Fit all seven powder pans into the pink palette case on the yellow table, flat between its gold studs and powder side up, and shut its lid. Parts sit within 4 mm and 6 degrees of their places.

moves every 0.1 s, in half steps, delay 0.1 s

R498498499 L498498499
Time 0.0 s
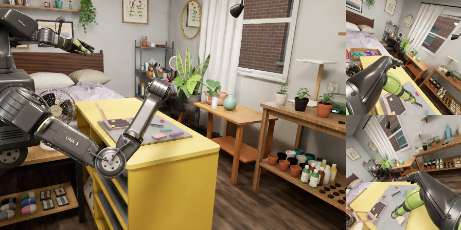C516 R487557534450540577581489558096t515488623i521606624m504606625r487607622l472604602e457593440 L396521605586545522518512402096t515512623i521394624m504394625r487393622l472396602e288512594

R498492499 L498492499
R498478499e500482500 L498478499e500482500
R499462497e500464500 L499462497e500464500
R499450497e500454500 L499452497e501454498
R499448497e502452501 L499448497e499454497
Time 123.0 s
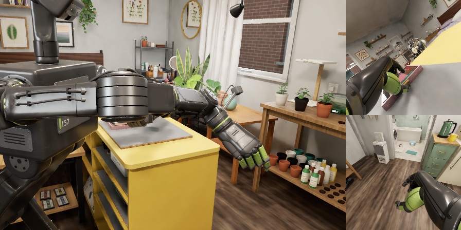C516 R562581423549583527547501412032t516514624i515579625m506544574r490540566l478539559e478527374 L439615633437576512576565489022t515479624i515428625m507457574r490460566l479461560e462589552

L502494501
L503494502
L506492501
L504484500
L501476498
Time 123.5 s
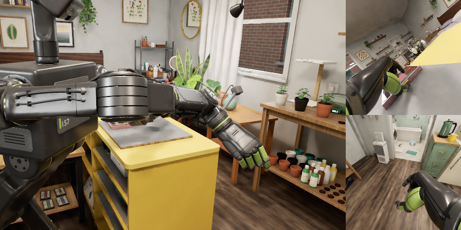C516 R562581423549583527547501412032t516514624i515579625m506544574r490540566l478539559e478527374 L441615634436576512576565489022t515479624i515428625m507457574r490460566l479461560e463588553

L493472496
L488472493
L480476490
L475484487
L477494488
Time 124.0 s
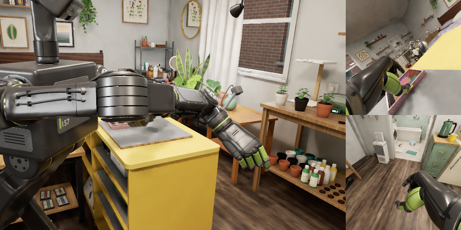C516 R562581423549583527547501412032t516514624i515579625m506544574r490540566l478539559e478527374 L439608633437577512576564488022t515479624i515428625m507457574r490460566l479461560e462590552

L482502491
L491508495
L497510498
L497508498
L497506498
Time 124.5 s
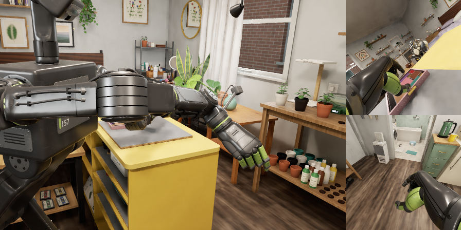C516 R562581423549583527547501412032t516514624i515579625m506544574r490540566l478539559e478527374 L436610631437576512576564488022t515479624i515428625m507457574r490460566l479461560e461593550

hold
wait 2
L498500499
L498502499
L497504498t500502501
L497504498t500503501
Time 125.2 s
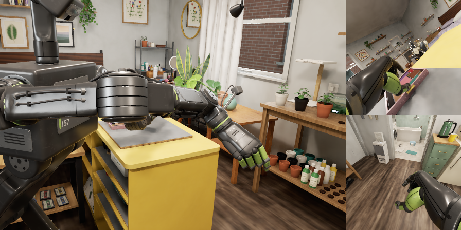C516 R562581423549583527547501412032t516514624i515579625m506544574r490540566l478539559e478527374 L436611631437576512576565489019t515477624i515428625m507457574r490460566l479461560e461593550

L497506498t500504501
L498498499t500505501
Lt500506501
L496498500t500507501
hold
Lt500507500
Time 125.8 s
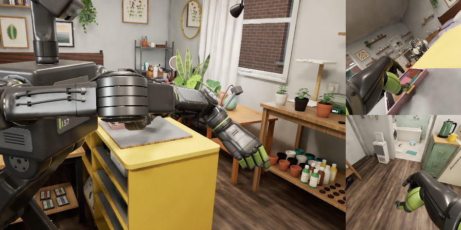C516 R562581423549583527547501412032t516514624i515579625m506544574r490540566l478539559e478527374 L436611631437576512576564489020t515477624i515428625m507457574r490460566l479461560e461593550

hold
Lt500510500i500497500
L502480497t500524499i500485500
L507454492t501540497i500474500
L510430483i500474499e518498490
L509418470t500516498e531498479
L507416457t500501500i501491498e536500470
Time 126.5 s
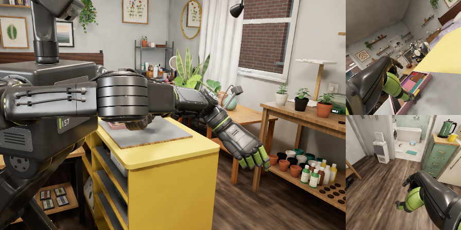C516 R562581423549583527547501412032t516514624i515579625m506544574r490540566l478539559e478527374 L438603630437576512576564488067t515512623i515404626m507457574r490460566l479461560e462592549

L506422450i500495499e538500467
L505432449t500497501e530502469
L502444454499500502500i500499500e519504476
L500458465e519500481
L499470474e526494480
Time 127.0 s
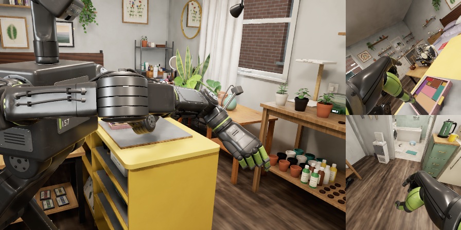C516 R562581423549583527547501412032t516514624i515579625m506544574r490540566l478539559e478527374 L440584618437577512576564488072t515513623i515394624m507457574r490460566l479461560e471593541

L498482485e520492486
hold
hold
hold
hold
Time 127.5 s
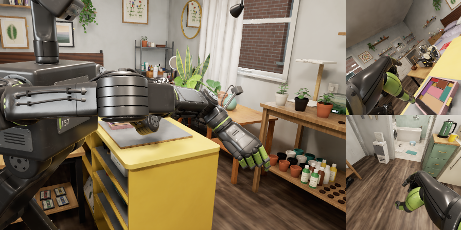C516 R562581423549583527547501412032t516514624i515579625m506544574r490540566l478539559e478527374 L440580614436576511575565488072t515512623i515394624m507457574r490460566l479461560e475592538

hold
hold
hold
hold
hold
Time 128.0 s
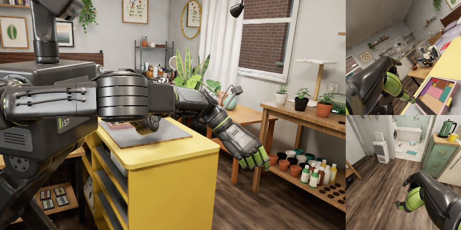C516 R562581423549583527547501412032t516514624i515579625m506544574r490540566l478539559e478527374 L440580614436576511575565488072t515512623i515394624m507457574r490460566l479461560e475592538

hold
hold
hold
hold
hold
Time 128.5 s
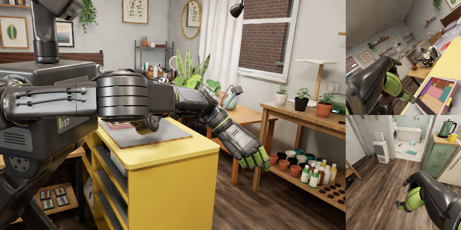C516 R562581423549583527547501412032t516514624i515579625m506544574r490540566l478539559e478527374 L440580614436576511575565488072t515512623i515394624m507457574r490460566l479461560e475592538

done
